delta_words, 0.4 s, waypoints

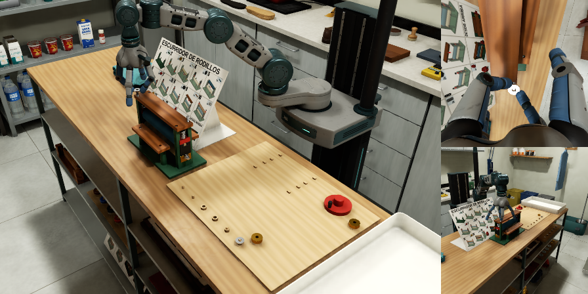R -290 670 1337, 0 100 0, -100 0 9, 18, tips 0 -19 156, 97 0 156, 0 18 155, -97 0 156. Base. Camera 875, 0 56 83, 100 0 0

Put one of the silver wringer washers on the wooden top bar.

R down 10 close 15t500504498i500500500m500493497r500500500 B500500500
